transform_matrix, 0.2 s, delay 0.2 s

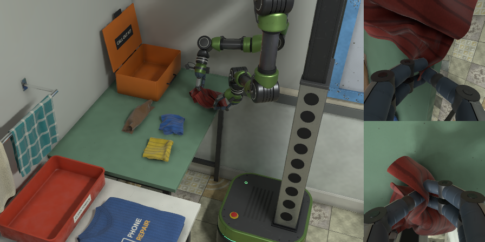R 452 -107 67, 3 0 -100, 8 -100 1, 0, tips 0 -6 142, 12 7 144, -12 6 144. L 327 -28 30, 66 0 -75, -75 0 -66, 0, tips 0 3 145, 12 -4 147, -12 -4 147. Base. Camera -161 1843 1401, 27 -75 -60, -94 -35 1
right matrix: 0.997 0.075 0.033 0.452 0.075 -0.997 -0.003 -0.107 0.033 0.005 -0.999 0.067; gripper: 0.000; thumb: 0.000 -0.006 0.142; index: 0.012 0.007 0.144; middle: -0.012 0.006 0.144
left matrix: 0.002 -0.750 0.661 0.327 -1.000 -0.004 -0.002 -0.028 0.005 -0.661 -0.750 0.030; gripper: 0.000; thumb: 0.000 0.003 0.145; index: 0.012 -0.004 0.147; middle: -0.012 -0.004 0.147
base: 0.000 0.000 0.000

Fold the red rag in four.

right matrix: 0.997 0.076 0.034 0.454 0.076 -0.997 -0.003 -0.095 0.033 0.005 -0.999 0.055; thumb: 0.000 0.007 0.135; index: 0.012 -0.004 0.139; middle: -0.012 -0.005 0.139
left matrix: 0.002 -0.753 0.658 0.326 -1.000 0.001 0.004 -0.007 -0.004 -0.658 -0.753 0.031; thumb: 0.000 -0.018 0.133; index: 0.012 0.014 0.137; middle: -0.012 0.014 0.137
